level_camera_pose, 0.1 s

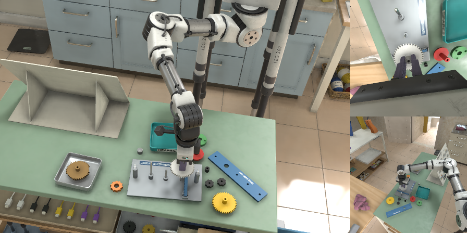R 86 1049 801, -1 100 0, 5 0 100, 15. Base. Camera 2008, 4 72 69, 100 -6 0
R521762450499600500505500600015 B500500500

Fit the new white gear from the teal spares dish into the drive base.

R522763451499600500505500600000
